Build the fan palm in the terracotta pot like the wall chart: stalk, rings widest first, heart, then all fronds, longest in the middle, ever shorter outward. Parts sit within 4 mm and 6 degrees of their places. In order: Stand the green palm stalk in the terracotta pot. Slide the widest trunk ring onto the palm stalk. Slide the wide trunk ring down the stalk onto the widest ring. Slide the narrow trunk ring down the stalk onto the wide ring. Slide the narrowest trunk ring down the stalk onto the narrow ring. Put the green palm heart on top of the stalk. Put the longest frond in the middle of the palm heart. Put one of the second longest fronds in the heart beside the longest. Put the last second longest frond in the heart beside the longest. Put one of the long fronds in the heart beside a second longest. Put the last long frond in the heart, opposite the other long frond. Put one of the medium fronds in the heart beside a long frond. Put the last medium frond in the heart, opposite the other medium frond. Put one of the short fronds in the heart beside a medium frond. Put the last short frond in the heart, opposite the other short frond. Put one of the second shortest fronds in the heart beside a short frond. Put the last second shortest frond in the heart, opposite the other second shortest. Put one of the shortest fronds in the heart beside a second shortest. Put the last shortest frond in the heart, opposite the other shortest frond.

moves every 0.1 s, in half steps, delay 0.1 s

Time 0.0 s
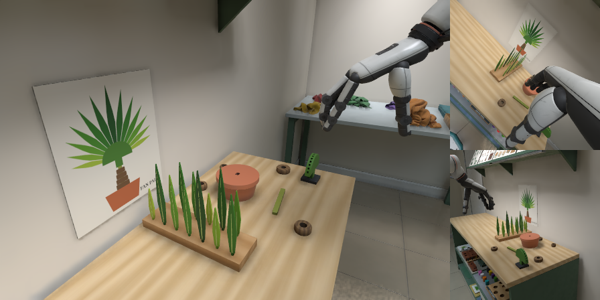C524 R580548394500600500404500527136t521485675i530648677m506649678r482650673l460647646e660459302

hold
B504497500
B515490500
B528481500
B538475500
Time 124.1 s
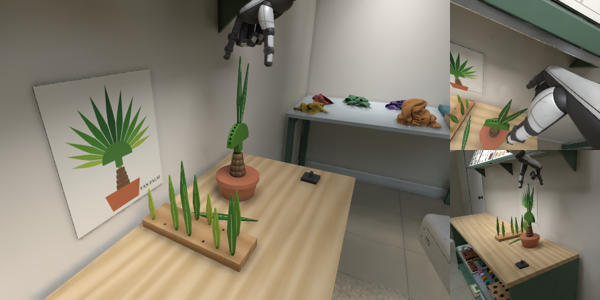C524 R516514457480597487425494565087t522494677i521641678m509562605r486558594l470556584e617463364

R512508473500508494500t500511500i500488500
R514510471500510492500t500512500i500488500
R514512469498512494500t500513500i500489500
R514514469498512494500t500511500i500488500
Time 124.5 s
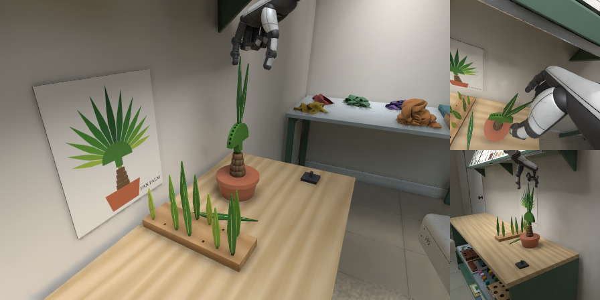C524 R519517451483598487430497571063t521509677i521625678m509562605r486558594l470556584e619461359

R514514469498512492500t500509498i500488498
R514514471498512492500t500509494i500489492
R512516473498512494500t500510486i501488482
R512518473500510494500t501509484i502489481
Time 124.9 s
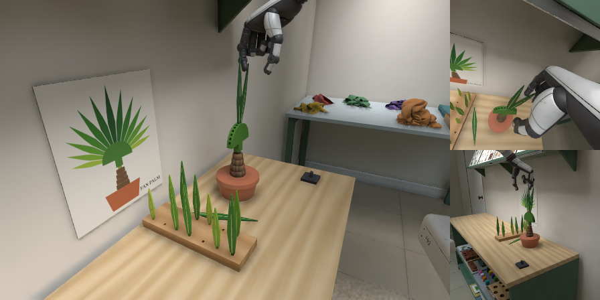C524 R523520445486598486437502578041t522523673i522609672m509562605r486558594l470556584e622459353

R512520473500510494500t500502492i502490488
R512522475498512494500t501505491i501490496
R513524477498512494500t502510494i501494499
R511524477498510494500t502512495i501495500
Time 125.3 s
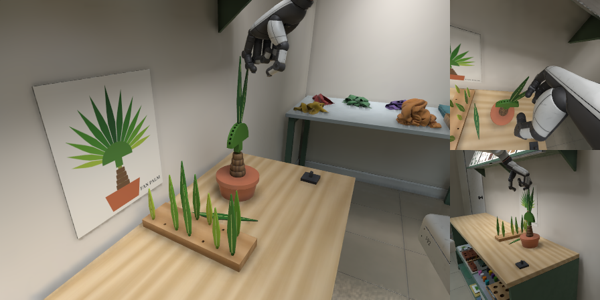C524 R525525440489598487444505583026t523531658i524595657m509562605r486558594l470556584e625458349

R509526479498510494500i500495500
R507528480498510494500t500504500i500496500
R507530480500510494500t500501500
R507530482500512494500t500501500m500500501
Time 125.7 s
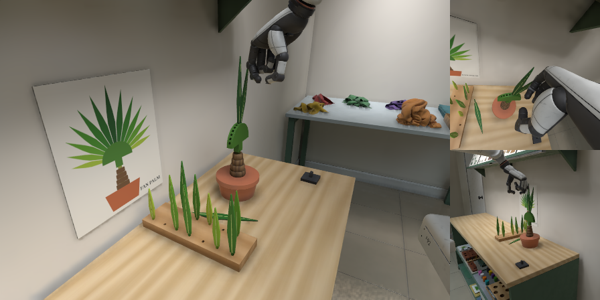C524 R527532435491599486452508587013t524542655i525590657m509562605r486558594l470556584e626458346

R505532482498510494500t500499500
R503534484498510494500t500501499i500496499m500500499r500500499
R501536484498510494500t500502500i500499500m500500501r500499500
R501534482500510496500t500503499i500498499m500500499r500500499
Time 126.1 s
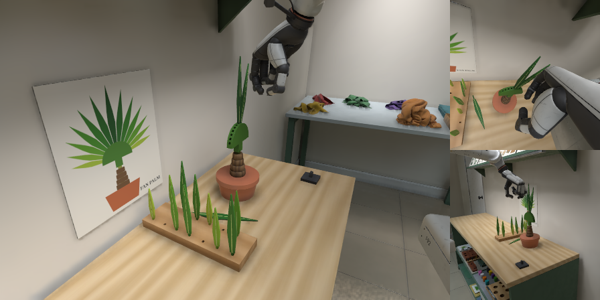C524 R528539432494599485460511591012t524542654i525589657m509562605r486558594l470556584e626458345

R501536482500510496500t500501500i500501500m500500501r499500500
R499534484500510496500
R499536486500508496500
R497538484500508496500
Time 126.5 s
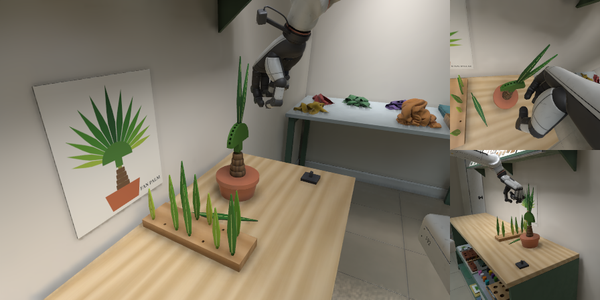C524 R528547428496599486467512594010t524544654i525589656m509562605r485557594l470556584e625458346

R497538484500510496500
R497538484500510496500r501500500
R497538484500508496500
R497540484500508496500
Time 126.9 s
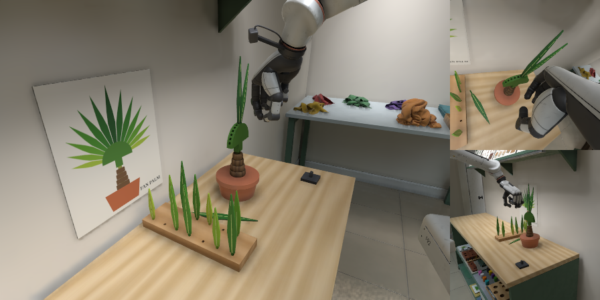C524 R527556425498599486474513596010t524544654i525590656m509562605r486557594l470556584e623458346

R495538486500510496500
R495540486502510496500
R495540484502508498500
R495540484502508498500
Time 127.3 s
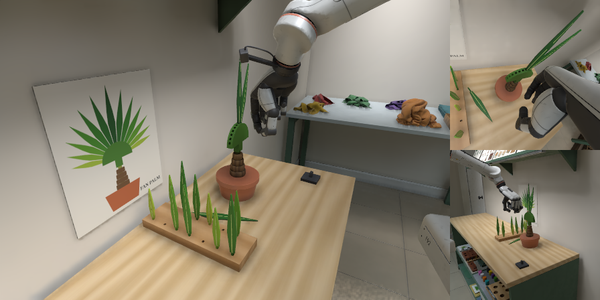C524 R526564423500599486481514597011t524544654i525590656m509562605r486557594l470556584e619459348

R495540486500508498500
R495542486500508498500
R495542486502510498500
R495542484502510498500
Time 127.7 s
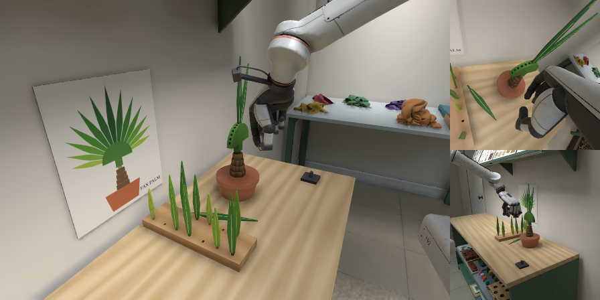C524 R525574419501599487488513598011t524544654i525590656m509562605r486557594l470556584e615460350

R495540484502508498500
R495542486502508498500
R495542486504508498500
R495542486504508498500
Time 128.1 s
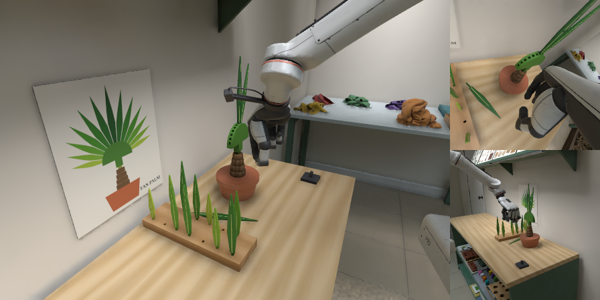C524 R524582416502599488494512599011t524544654i525590656m509562605r486557594l470556584e609462351

R495542486502508500500
R493544486502508500500
R493544486504508500500
R493544486504508500500
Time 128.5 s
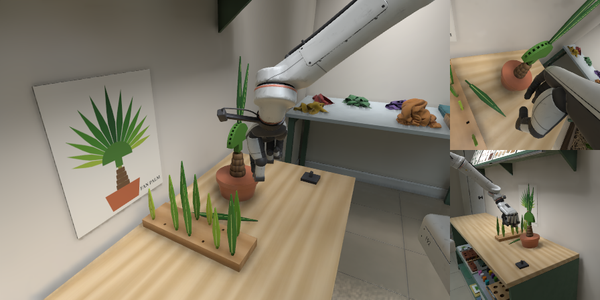C524 R522593413502600490501510600011t524544654i525590656m509562605r486557594l470556584e602465353

R495544488504508500500
R493544490504508500500
R493546490504508500500
R492546493504508500500
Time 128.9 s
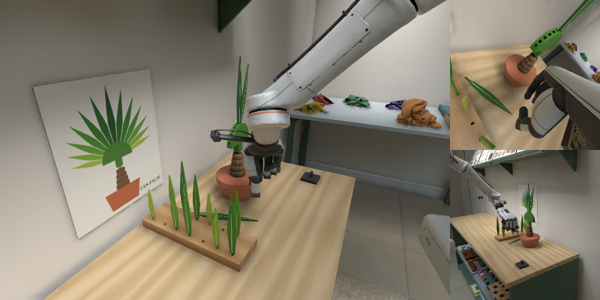C524 R520603411502600493508507599011t524544654i525590656m509562605r486557594l470556584e595468354

R490546493504508502500
R490544495506508502500
R492544497506508502500
R492540499504506502500
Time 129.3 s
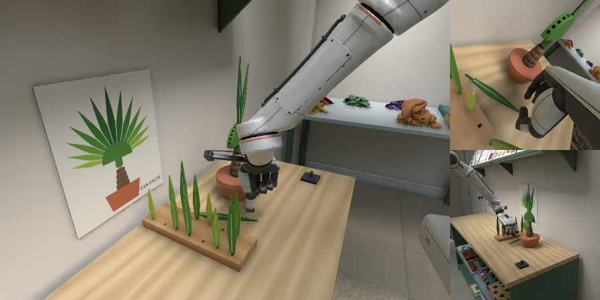C524 R518614410502600497514503599011t524544654i525590656m509562605r486557594l470556584e586474355

R492534500504504502500
R492528500504504502500
R496520500
R496512502502502502500
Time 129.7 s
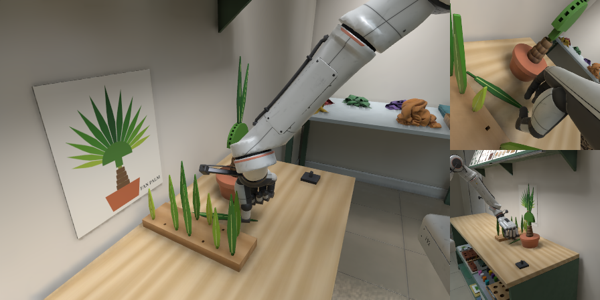C524 R516621410501600499518500598011t524544654i525590656m509562605r486557594l470556584e579479356

hold
hold
R502498500
hold
hold
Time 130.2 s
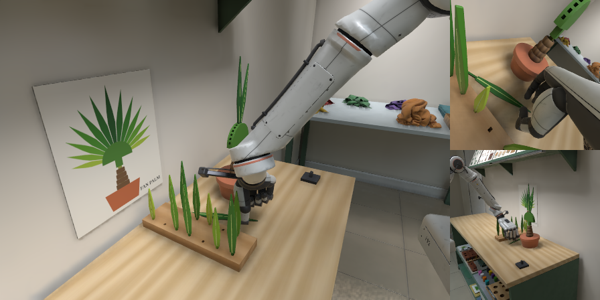C524 R515623411500600500518500598011t524544654i525590656m509562605r486557594l470556584e578480356

hold
R502500500
R502504502500502502500
R504506502
R502506500
R502506500
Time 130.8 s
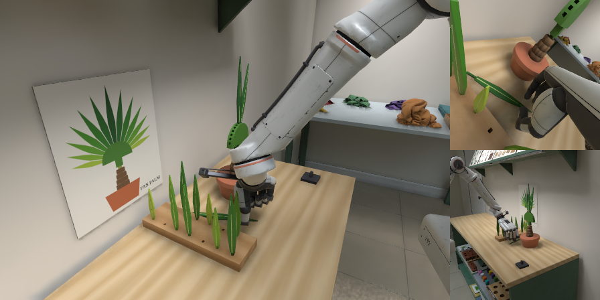C524 R515624411500600500519500598011t524544654i525590656m509562605r486557594l470556584e578481357

R502508500
R502508500
R502508500
R502506500
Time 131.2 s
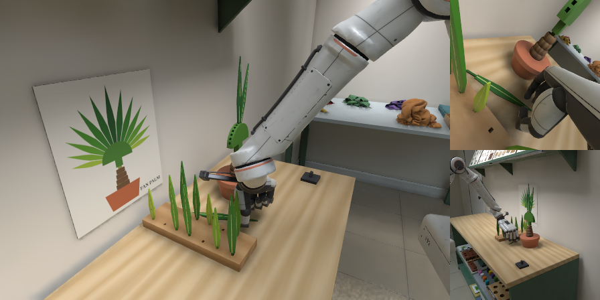C524 R515625411500600500519500598011t524544654i525590656m509562605r486557594l470556584e576482357

R502506500
R500506500
R502506500
R502504500
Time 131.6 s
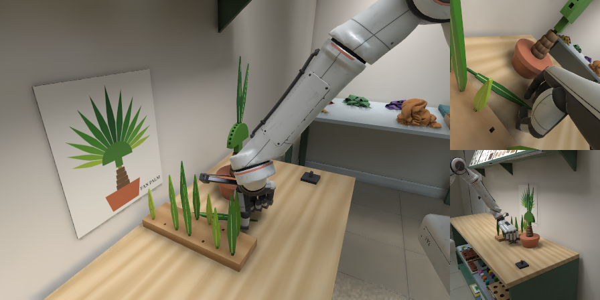C524 R515627411500600500519500598011t524544654i525590656m509562605r486557594l470556584e575483357

hold
R502498500
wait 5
Rt500501500i499499500
Rt500505500i500495500
hold
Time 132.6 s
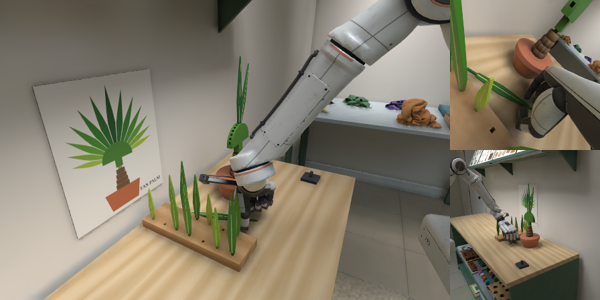C524 R515628411499600500519500598010t524544654i525589656m509562605r486557594l470556584e575483358

Ri500495500
Rt500502500i500495500
Rt500502500i500495500
Rt500503500i500495500
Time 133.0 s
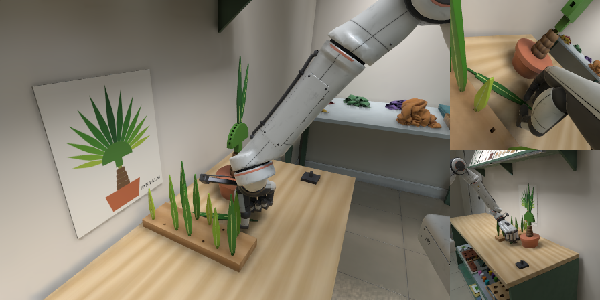C524 R515628411499600500519500598002t524549655i525583657m509562605r486557594l470556584e575483358

Rt500503500i500495500
Rt500504500i500495500
Rt500504500i500495500
Rt500501499i500499499
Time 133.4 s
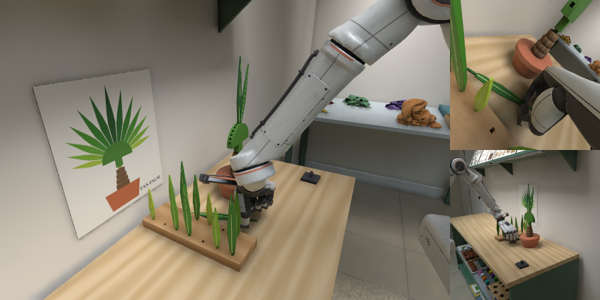C524 R515627411499600500519500598000t524551655i526579657m509562605r486557594l470556584e575483358

R502502498t501503497i501497497m500500497r499500497l500500498
Rm500499495r500500496l500500496
Rt501504498i501496498r500500496
R502498500t501505499i501495499m500500495r500500496l501501496
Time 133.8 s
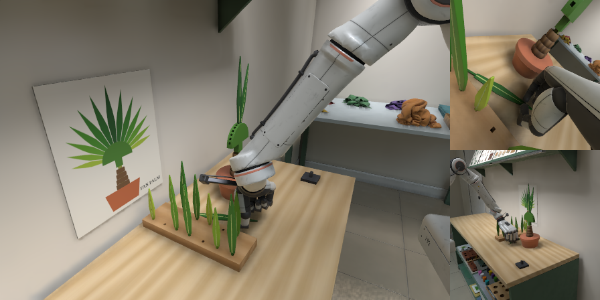C524 R515628411499600500519500598000t524551654i526578656m509562602r486557591l469556582e575483357

Rt500504499i500497499m500500495r500500496l501501497
Ri500497499r500501496l501501497
Rm500501497l500501498
Rr499502498
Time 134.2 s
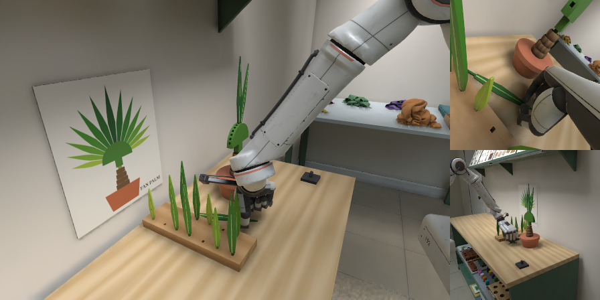C524 R515628411499600500519500598000t524551655i526578657m509561596r486557586l470557578e575483357

R502498500
R502492500
R502486500
R502480500
R502478500
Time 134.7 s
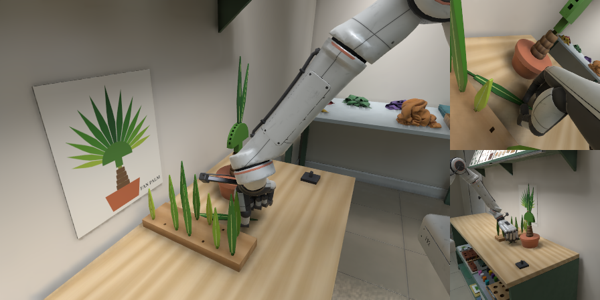C524 R515626411499600500519500598000t524551655i526578657m509562595r486559584l469558576e576482357

R502478500
R502480500
R500480500
R500480500
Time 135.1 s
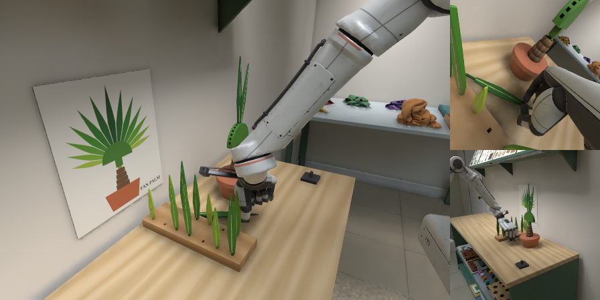C524 R515622411499600500519500598000t524551655i526578657m509562595r486559584l469558576e578480356

R502486500
hold
hold
hold
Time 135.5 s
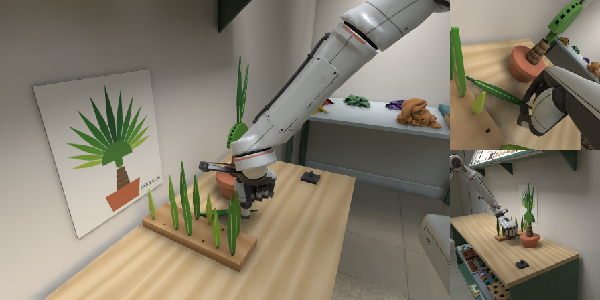C524 R515619411499600500519500598000t524551655i526578657m509562595r486559584l469558576e580479356

hold
R504488498498506504500
R508480496495516508500
R511470491491524513500
R513466489487528515500
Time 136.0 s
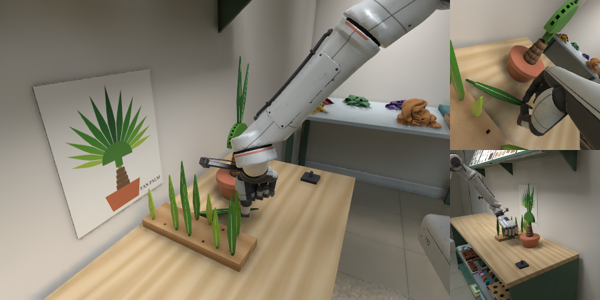C524 R516618410497600499522501597000t524551655i526578657m509562595r486559584l469558576e582477356

R511462489485530515500t501504498
R511462487485532515500t501505498i500496498m500501498r500501498l501500499
R511462487485532515500i501495498m500501497r500501497l500501498
R513462487485530513500t501506498m500501496r500501497l500501497
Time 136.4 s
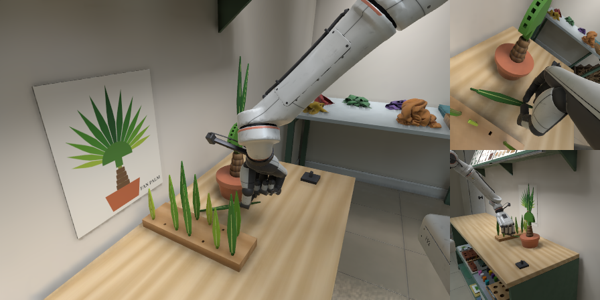C524 R517610407483598491545516588000t524552655i526578657m509563594r486559584l469558576e588472355

R511462487485530513500t501506497i501494497r500501497
R509462485483530515500t501507497m500500498r500501498
R511462485483532515500r500501498l500500499
R511464487483530513500m500500499
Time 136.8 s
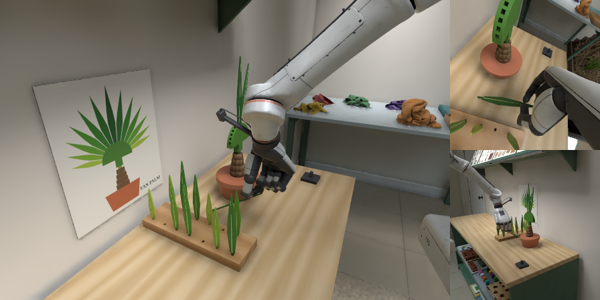C524 R519602404470594486562531573000t524552655i526578657m509564590r486560581l469559573e596468354

R509464487483530513500
R507462488483530515500
R507462488483530515500
R507462490481530513500
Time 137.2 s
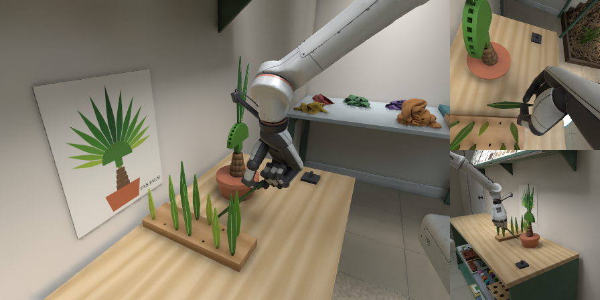C524 R520595401458589484572544554000t524552655i526578657m509564589r486561580l468559573e603464353

R505462490481530513500
R505462492481528515500
R503462492481528515500
R504460494481530515500
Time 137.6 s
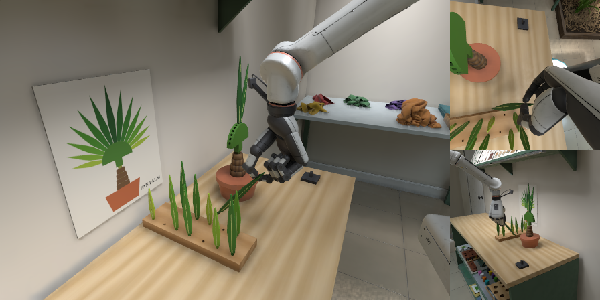C524 R520586399445582484576557530000t524552655i526578657m509564589r486561580l468559573e610462352

R502462496483530515500
R502462498483528515500
R500460500481528515500
R498460504481528515500
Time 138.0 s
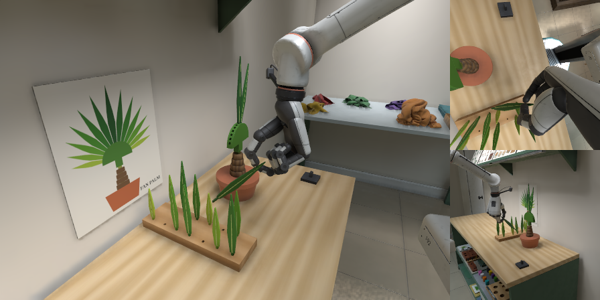C524 R519576398431572489572569501000t524552655i526578657m509564589r486561580l468559573e616460350

R496460506481526515500
R497458508481528515500
R495456510481528515500
R493458512481528517500
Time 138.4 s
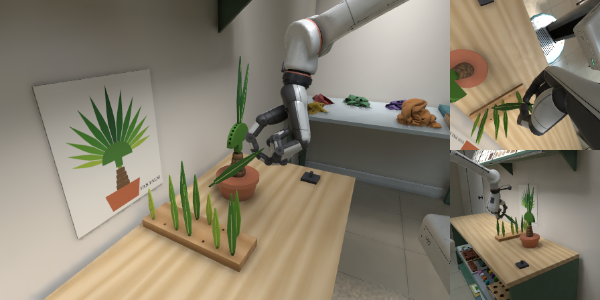C524 R518567399422563495562575475000t524552655i526578657m509564589r486561580l468559573e621459348

R493460516481526517500
R493458516481526517500
R491456519481528517500
R491456521481528517500
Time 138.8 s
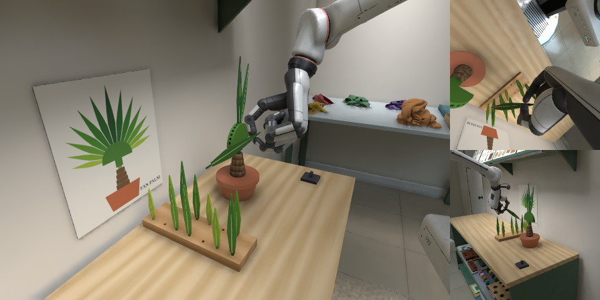C524 R515557403415553504545576453000t524552655i526578657m509564589r486561580l468559573e624458348

R491456523481526519500
R490456525481526519500
R490456525481526519500
R490454525481526519500
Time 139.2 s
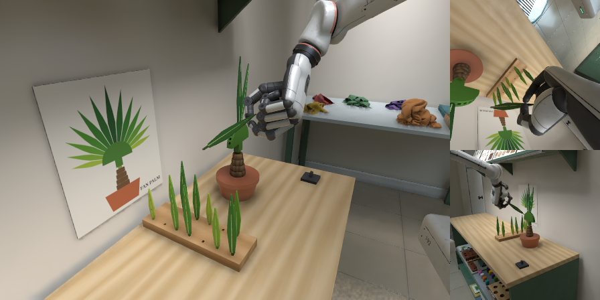C524 R513549408412545514526572436000t524552655i526578657m509564589r486561580l468559573e626458347

R490454527481526519500
R488454527481524519500
R488454529479524519500
R488454529479524521500
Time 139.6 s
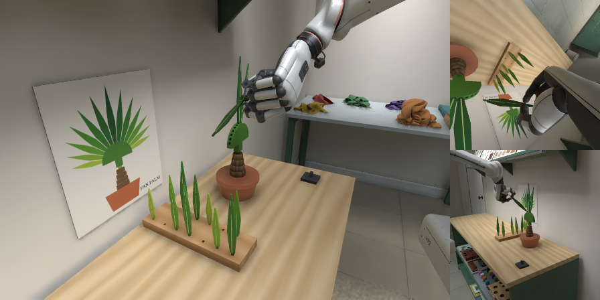C524 R509537415411535528500562421000t524552655i526578657m509564589r486561580l468559573e627458347

R488454531481524521500
R488454533481524521500
R488454535479522523500
R486454537479522523500
